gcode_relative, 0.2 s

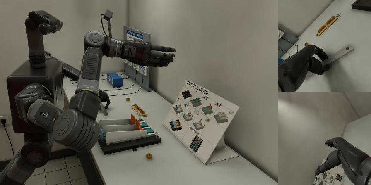R 468 -244 548, 83 54 -11, 54 -84 -8, 96, tips 15 -12 123, 21 106 124, 4 106 125, -13 107 122, -28 104 102. L 261 485 15, 0 0 -100, -98 -19 0, 18, tips 16 -30 124, 24 -63 125, 6 -63 125, -9 -40 60, -21 -39 54. Base. Camera 275 -1138 721, 13 93 -35, 99 -13 2

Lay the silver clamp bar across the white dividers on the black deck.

T2 G91 G1 X0.0 Y0.0 Z0.0 A0.0 B0.0 C0.0 S3.4
T2 M100 (ring) 0.1 -0.4 -1.3
T2 M100 (little) -0.1 -0.5 -1.0
